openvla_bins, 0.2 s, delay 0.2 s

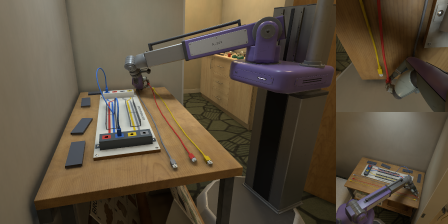R -129 -177 1400, 42 -13 90, -28 92 27, 0, tips 15 37 122, 16 60 122, 7 33 70, -8 29 65, -17 31 57. Base. Camera 349, 0 -94 -35

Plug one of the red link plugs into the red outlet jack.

128 128 128 128 128 128 0 128 128 128 128 128 128 128 128 128 128 128 128 128 128 128 128 128 128
